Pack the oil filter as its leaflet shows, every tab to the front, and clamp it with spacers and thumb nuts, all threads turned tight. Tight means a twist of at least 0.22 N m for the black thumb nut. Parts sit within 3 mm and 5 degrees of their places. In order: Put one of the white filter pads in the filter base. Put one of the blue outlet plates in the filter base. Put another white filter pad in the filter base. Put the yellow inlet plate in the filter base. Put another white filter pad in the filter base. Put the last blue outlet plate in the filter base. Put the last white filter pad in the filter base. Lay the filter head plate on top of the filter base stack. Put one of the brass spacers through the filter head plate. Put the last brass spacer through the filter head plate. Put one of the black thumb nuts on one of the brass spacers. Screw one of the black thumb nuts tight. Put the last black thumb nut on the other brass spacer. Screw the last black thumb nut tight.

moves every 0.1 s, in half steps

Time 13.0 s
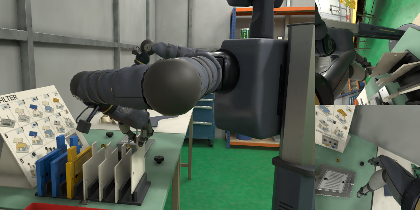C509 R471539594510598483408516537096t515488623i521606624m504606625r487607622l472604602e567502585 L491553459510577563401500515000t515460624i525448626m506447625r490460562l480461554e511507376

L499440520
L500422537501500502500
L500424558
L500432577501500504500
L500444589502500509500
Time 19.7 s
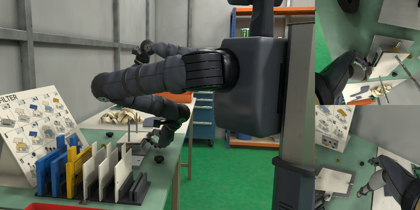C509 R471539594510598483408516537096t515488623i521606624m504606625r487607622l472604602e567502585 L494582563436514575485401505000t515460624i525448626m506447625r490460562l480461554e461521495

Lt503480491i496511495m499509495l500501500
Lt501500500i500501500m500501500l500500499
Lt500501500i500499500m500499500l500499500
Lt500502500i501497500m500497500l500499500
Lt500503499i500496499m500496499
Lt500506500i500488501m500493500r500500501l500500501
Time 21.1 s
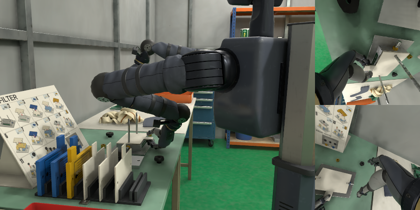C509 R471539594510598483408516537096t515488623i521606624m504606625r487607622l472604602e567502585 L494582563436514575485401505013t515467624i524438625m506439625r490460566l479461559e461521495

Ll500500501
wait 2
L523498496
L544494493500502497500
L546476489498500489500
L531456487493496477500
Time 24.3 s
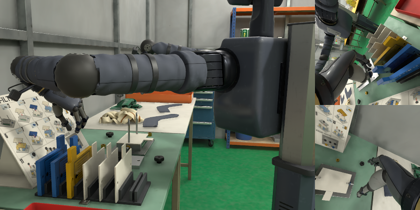C509 R471539594510598483408516537096t515488623i521606624m504606625r487607622l472604602e567502585 L438551479506591542401500515013t515467624i524438625m506439625r490460566l478461559e463506410

L500534500
L502544499
L502546499500502500500
L500538500
L500526500
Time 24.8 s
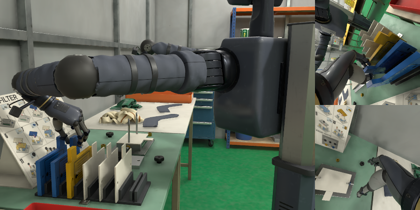C509 R471539594510598483408516537096t515488623i521606624m504606625r487607622l472604602e567502585 L438562479507591542401500516024t515473624i524434625m506434625r490460566l478461559e463507411

L502514499
hold
hold
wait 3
L500498503
hold
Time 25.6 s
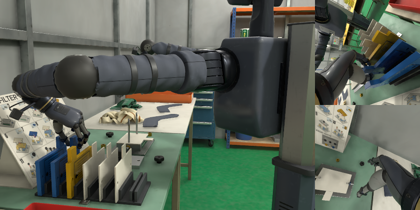C509 R471539594510598483408516537096t515488623i521606624m504606625r487607622l472604602e567502585 L438563479507591542401500516024t515473624i524434625m506434625r490460566l478461559e463507411

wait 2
Lt500494500i500505500m500504500
hold
Li500505500m500504500
Lt500495500i500505500m500504500
Lt500496500i500505500m500504500
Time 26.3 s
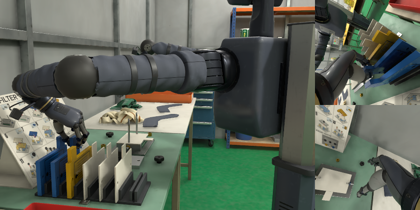C509 R471539594510598483408516537096t515488623i521606624m504606625r487607622l472604602e567502585 L438563479507591542401500516013t515467624i524439626m506439625r490460566l478461559e463507411

Lt500496500i500506500m500504500
Lt500500499i500501500m500505501
Lt500498499i500502499m501500500
Lt502482494i498509497m500506497r500500498l501499499
Lt504467485i497516493m499512492r500500497l501499498
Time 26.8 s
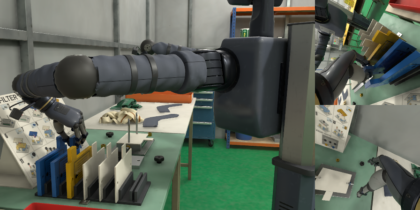C509 R471539594510598483408516537096t515488623i521606624m504606625r487607622l472604602e567502585 L438563479507591542401500516008t515465624i524442626m507442625r490460566l479461559e463507411

Lt505459477i496521490m498518489l501500497
Lt505461478r500500497l501500497
Lt506462479i497522490r500500497
Lr500500497l500500498
Lr500500497l500500498
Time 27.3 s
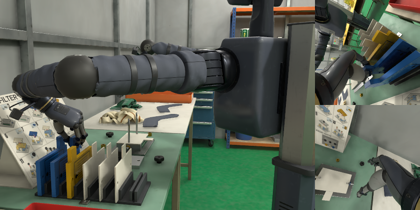C509 R471539594510598483408516537096t515488623i521606624m504606625r487607622l472604602e567502585 L438563480507591542401500516005t516463624i523443625m510443624r491460561l479461555e463507411

Lt504461478i496520490l500500498
Li495520491r500500497l500499498
hold
Li493519491r499499498l501502501
Lt504461479m495518490
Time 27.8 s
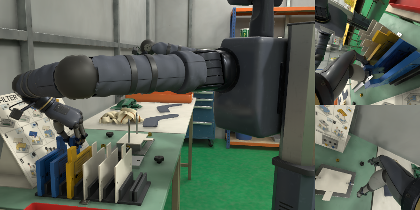C509 R471539594510598483408516537096t515488623i521606624m504606625r487607622l472604602e567502585 L438563479507591542401500516005t516463624i524443626m510443624r490460558l479460553e463507411

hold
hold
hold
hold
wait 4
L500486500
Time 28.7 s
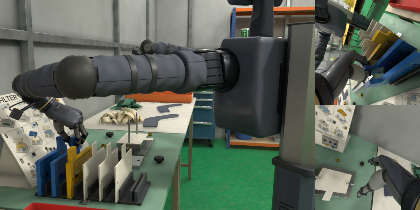C509 R471539594510598483408516537096t515488623i521606624m504606625r487607622l472604602e567502585 L438563479507591542401500516005t515463624i524443626m506442624r490460558l479462554e463507411

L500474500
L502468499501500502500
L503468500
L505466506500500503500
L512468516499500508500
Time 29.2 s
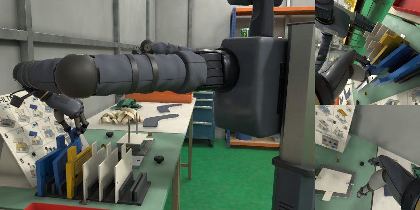C509 R471539594510598483408516537096t515488623i521606624m504606625r487607622l472604602e567502585 L439554480505591542401498516005t515463624i524443626m506443624r490460558l479462554e464506410

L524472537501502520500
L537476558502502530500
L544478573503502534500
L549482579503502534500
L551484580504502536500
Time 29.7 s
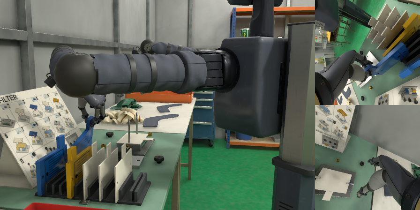C509 R471539594510598483408516537096t515488623i521606624m504606625r487607622l472604602e567502585 L449549498479588544406469517005t517463624i524442626m506444624r490460558l479462554e463506412

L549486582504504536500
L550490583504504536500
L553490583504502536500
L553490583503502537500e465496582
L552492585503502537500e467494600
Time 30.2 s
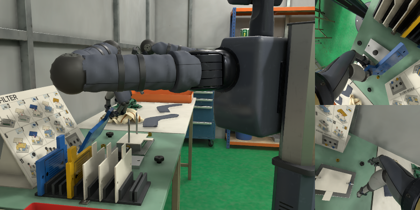C509 R471539594510598483408516537096t515488623i521606624m504606625r487607622l472604602e567502585 L462546522452574547423438518005t517463624i524442626m506444624r490460558l479462554e454506429

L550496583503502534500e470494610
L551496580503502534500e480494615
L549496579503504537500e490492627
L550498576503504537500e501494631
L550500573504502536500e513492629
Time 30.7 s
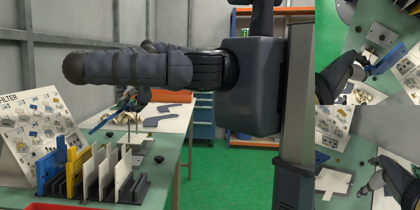C509 R471539594510598483408516537096t515488623i521606624m504606625r487607622l472604602e567502585 L474544544431553550449416518005t517463624i524442626m506444624r490460558l479462554e450505462

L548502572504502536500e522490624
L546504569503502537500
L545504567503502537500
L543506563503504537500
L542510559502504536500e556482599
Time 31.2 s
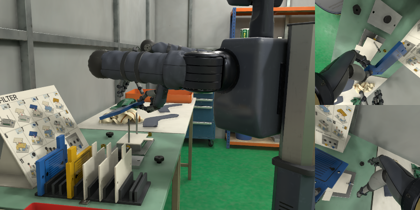C509 R471539594510598483408516537096t515488623i521606624m504606625r487607622l472604602e567502585 L486545563419525553481403516005t517463624i524442626m506444624r490460558l479462554e460503495

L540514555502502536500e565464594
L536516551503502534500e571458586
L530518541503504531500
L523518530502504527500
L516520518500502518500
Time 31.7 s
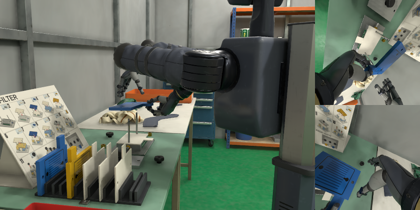C509 R471539594510598483408516537096t515488623i521606624m504606625r487607622l472604602e567502585 L494549575416499555510401514005t517464624i524442626m506444624r490460558l479462554e476497516

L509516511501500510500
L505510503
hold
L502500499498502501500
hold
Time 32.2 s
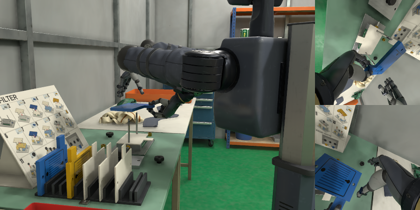C509 R471539594510598483408516537096t515488623i521606624m504606625r487607622l472604602e567502585 L495551576417497555513402514005t518464624i524442626m506444624r490460558l479462554e479499518

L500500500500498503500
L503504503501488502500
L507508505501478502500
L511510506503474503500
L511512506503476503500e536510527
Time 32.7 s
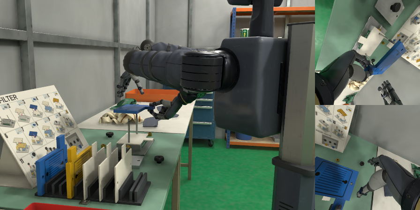C509 R471539594510598483408516537096t515488623i521606624m504606625r487607622l472604602e567502585 L496553577409495541512402514005t518464624i524442626m506444624r490460558l479462554e484503522

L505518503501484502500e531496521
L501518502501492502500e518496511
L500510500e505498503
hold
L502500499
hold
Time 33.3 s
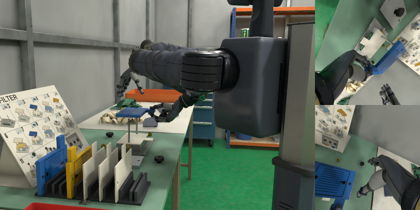C509 R471539594510598483408516537096t515488623i521606624m504606625r487607622l472604602e567502585 L497556577407494536511402514005t518464624i524442626m506445624r490460558l479462554e488502525

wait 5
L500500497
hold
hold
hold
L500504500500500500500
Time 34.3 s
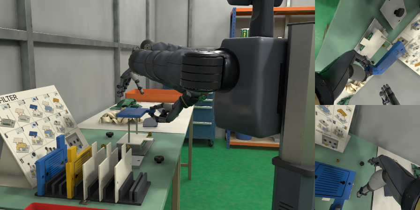C509 R471539594510598483408516537096t515488623i521606624m504606625r487607622l472604602e567502585 L497556576407494536511402514005t518464624i524442626m506444624r490460558l479462554e488502525

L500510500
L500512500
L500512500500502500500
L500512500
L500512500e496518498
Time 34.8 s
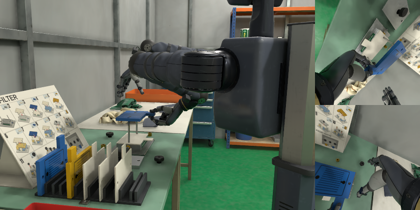C509 R471539594510598483408516537096t515488623i521606624m504606625r487607622l472604602e567502585 L496560577407495536511402514005t518464624i524442626m506445624r490460558l479462554e488504525

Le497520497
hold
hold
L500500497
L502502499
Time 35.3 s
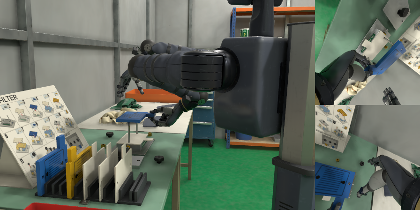C509 R471539594510598483408516537096t515488623i521606624m504606625r487607622l472604602e567502585 L496561576407495536511402514005t518464624i524442626m506445624r490460558l479462554e488507525

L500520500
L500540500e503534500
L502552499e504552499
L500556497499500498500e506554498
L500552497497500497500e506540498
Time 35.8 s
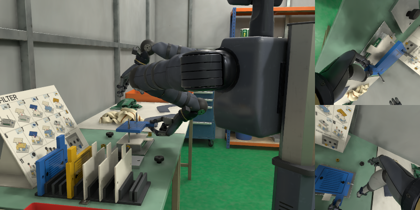C509 R471539594510598483408516537096t515488623i521606624m504606625r487607622l472604602e567502585 L496573576407496536510402514005t517464624i524442626m506444624r490460558l479462554e488517525

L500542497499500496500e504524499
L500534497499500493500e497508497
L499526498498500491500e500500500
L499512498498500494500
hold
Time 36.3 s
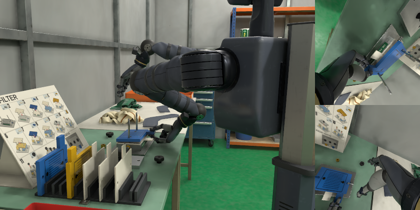C509 R471539594510598483408516537096t515488623i521606624m504606625r487607622l472604602e567502585 L497580576407501536505401515005t517464624i524442626m506445624r490460558l479462554e489520525

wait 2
L499500498t501479492i498511496m500509496
Lt499500500i500501500m500501500
Lt500501500i500498500m500499500
Lt500502500i500497500m499497500
Lt500502499i500496500m500496500
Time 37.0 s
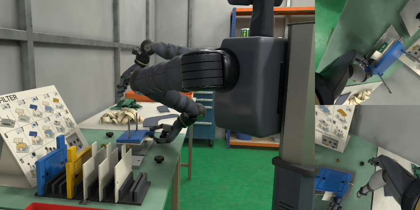C509 R471539594510598483408516537096t515488623i521606624m504606625r487607622l472604602e567502585 L496580576407502536504401516010t517467625i524440626m506443624r490460558l479462554e489520524

L500498500502500499500t500506499i500494499m500493500r500500502l500500501
Lt499505500m500493501r500500504l500500502
Lt498503500i499497499l500499504
L502500499m500497501r500499504
Lm501499500r500500504l500499503
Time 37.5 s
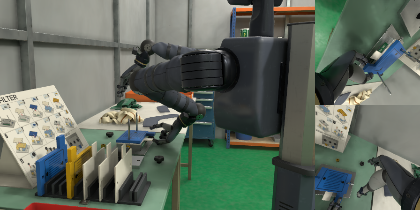C509 R471539594510598483408516537096t515488623i521606624m504606625r487607622l472604602e567502585 L496580576407502536504401515023t516471624i524433625m506435625r490459562l479462557e488519524

Li500502500m501501500r500500503
Lr500500502
Li500503500r500500502
hold
Li500503500
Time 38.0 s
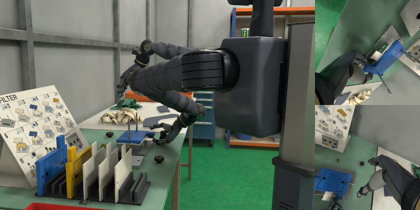C509 R471539594510598483408516537096t515488623i521606624m504606625r487607622l472604602e567502585 L496580576407502536504401515022t515472624i524434625m507435625r490460566l478461559e489520524

hold
hold
L524496498e511516504
L546492492499500498500e514520504
L544472478499500490500e497494500
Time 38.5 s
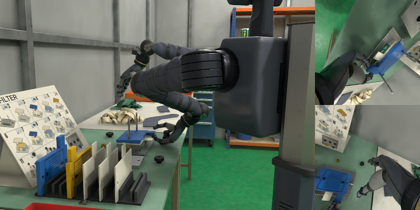C509 R471539594510598483408516537096t515488623i521606624m504606625r487607622l472604602e567502585 L501580575407503536503401515021t515472624i524435626m507435625r490460566l478461559e490522525

L527448464500500476500
L497436444502500459500
L472436427501500446500i500499500
L457440416500500442500e383484382
L453444409500500442500e389492358
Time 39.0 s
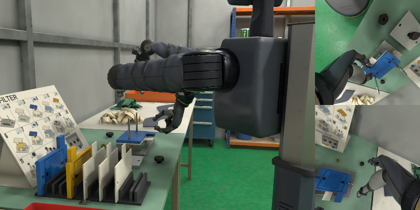C509 R471539594510598483408516537096t515488623i521606624m504606625r487607622l472604602e567502585 L500565559416539537464408515021t515472624i524436625m507435625r490460566l478461559e468515507

L452448401503502442500
L453450396503502442500
L452454389501500443500
L453460384500500445500
L456466382500500448500
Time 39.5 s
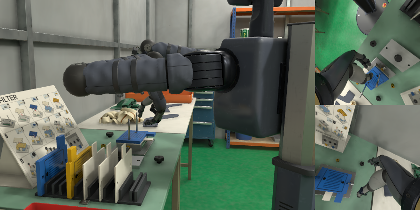C509 R471539594510598483408516537096t515488623i521606624m504606625r487607622l472604602e567502585 L489554530448576540422439514021t515471624i524435625m507436625r490460566l478461559e450512456

L459468382500500450500
L464470381499500453500
L468474380500500457500
L472480379500500460500
L477484378500500463500
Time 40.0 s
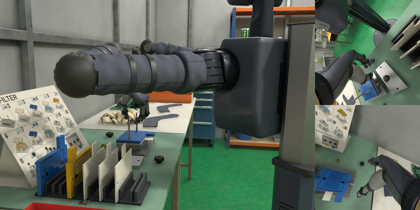C509 R471539594510598483408516537096t515488623i521606624m504606625r487607622l472604602e567502585 L481547497484590541404476515021t515471624i524435625m507436625r490460566l478461559e465505408

L481488377500502469500e593470394
L487492377501500473500
L494500386500500479500
L499508398500500484500
L503514426498500491500
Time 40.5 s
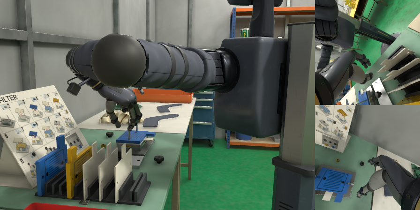C509 R471539594510598483408516537096t515488623i521606624m504606625r487607622l472604602e567502585 L479546466505590543401498515021t515471624i524435625m507436625r490460566l478461559e490497385

L503518458
L501512480499500498500
hold
hold
L500500500
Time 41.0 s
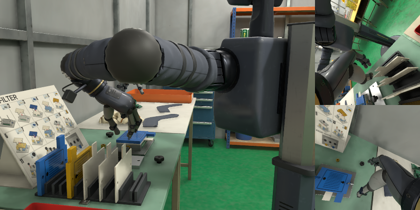C509 R471539594510598483408516537096t515488623i521606624m504606625r487607622l472604602e567502585 L480548460506591542401500515021t515471624i524435625m507436625r490460566l478461559e495496383

L500504500i500501500
L500518500t500493498i499504499m499503499r500500499
L500532500t500498500i500502500m500501500r500501500
L500542500t501490498i499505499m500504499r500500499
L500546500t502483494i499509497m500508497r500500497l501500498
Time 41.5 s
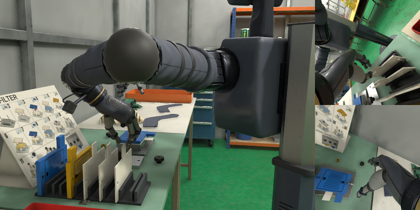C509 R471539594510598483408516537096t515488623i521606624m504606625r487607622l472604602e567502585 L480556460506591542401500515011t516465623i523439625m506438624r490460565l478461559e494496383

L500538500t500499500i500501500m500501500r500499500l501500500
L502528499t499508502i501495501m500497501r500500501l500500501
L502516499t499513504m500494503
Lt499507502m500497501
Lt500502501
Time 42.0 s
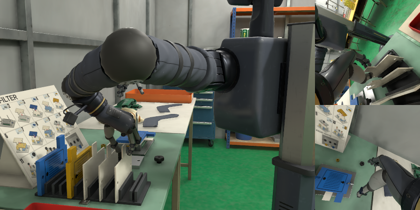C509 R471539594510598483408516537096t515488623i521606624m504606625r487607622l472604602e567502585 L480561460506591542401500515019t515470624i524437625m506437625r490460566l478461560e492496384

hold
hold
Lt500494500i500504500m500504500
Lt500494500
Lt500494500i500504500m500504500
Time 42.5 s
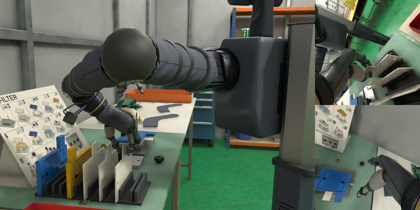C509 R471539594510598483408516537096t515488623i521606624m504606625r487607622l472604602e567502585 L480561460506591542401500515010t515465625i524440625m506440625r490460566l478461560e492496384

Lt500494500i500505500m500505500
Lt500495500
Lt500495500i500505500m500505500
Lt500495500i500505500m500505500
Lt500497499i500502500m500501500
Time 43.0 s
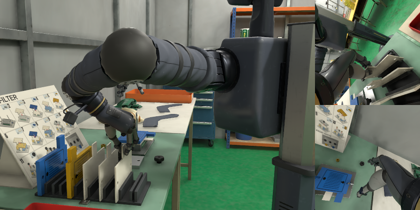C509 R471539594510598483408516537096t515488623i521606624m504606625r487607622l472604602e567502585 L480561460506591542401500515001t515461626i524445626m507445626r490460566l478461560e492496384

Lt502482493i498507497m499506496r500500499l501500499
Lt504467483i496513493m499513492r500500497l501500497
Lt506459475i495519490m498519488
Lt506461476i496520490l501501496
Lr500500499
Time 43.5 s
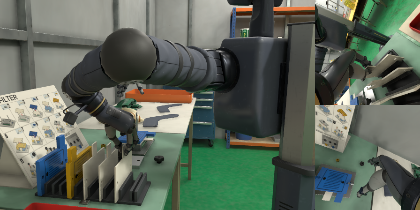C509 R471539594510598483408516537096t515488623i521606624m504606625r487607622l472604602e567502585 L480561460506591542401500515000t516458624i525445625m507445625r490460563l479462556e492496384

hold
Lt505462477
hold
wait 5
L501486502
L501474502
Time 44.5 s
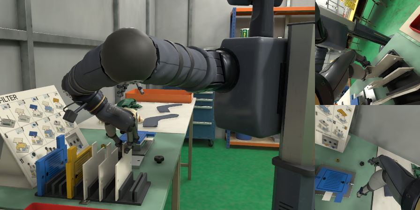C509 R471539594510598483408516537096t515488623i521606624m504606625r487607622l472604602e567502585 L480559460506591542401500515000t515457624i523445625m507445625r490460562l479462555e493496384

L500468500
L500466500
L500464503
L501458507
L504438526500500503500
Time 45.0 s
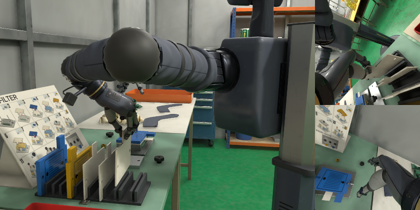C509 R471539594510598483408516537096t515488623i521606624m504606625r487607622l472604602e567502585 L480548461506591542401500515000t515457624i523445625m507445625r490460562l479462555e494496383

L506422547500500506500
L510426567501500510500
L512436585502500511500
L514446596503500516500
L516456602504500520500
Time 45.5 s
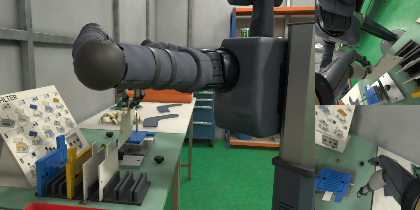C509 R471539594510598483408516537096t515488623i521606624m504606625r487607622l472604602e567502585 L482530483495590542402487515000t515457624i523445625m507445625r490460562l479462555e478500394

L518466603505500525500
L519474605505500527500
L520482606506500532500e419520630
Re503496500 L519488605507500536500e436506637
L519494599507498536500
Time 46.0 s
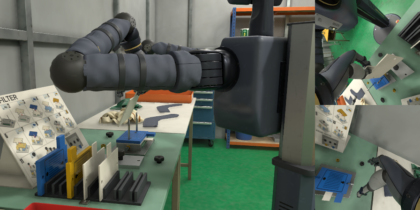C509 R471539594510598483408516537096t515488623i521606624m504606625r487607622l472604602e567501586 L486525512469583546410459514000t515457624i523445625m507445625r490460562l479462555e455505427

L520502591507498536500
L518508585507500539500
L515514579507500539500
L516516574507500539500
L515520566507500539500
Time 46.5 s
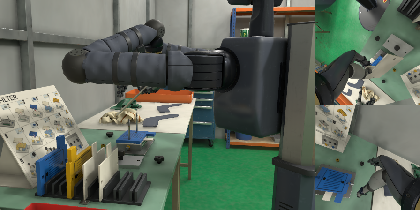C509 R471539594510598483408516537096t515488623i521606624m504606625r487607622l472604602e567501585 L490527535442564550430429510000t515457624i523445625m507445625r490460562l479462555e450504462

L514526562506500537500
L513530558504500539500e520488588
L513532555505500540500e521484580
L510536552505500540500e528476576
L510542549504500539500e530476572
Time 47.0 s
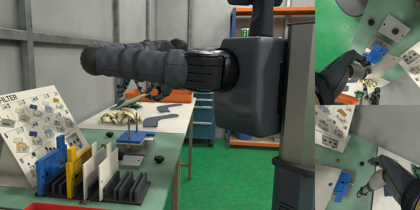C509 R471539594510598483408516537096t515488623i521606624m504606625r487607622l472604602e567501585 L493534551423537553460408505000t515457624i523445625m507445625r490460562l479462555e456500486

L508546546506500537500e536474569
L507554542506500537500e543482571
L505560540503500537500e546486572
L503568531502500533500e546506566
L501568523504500526500
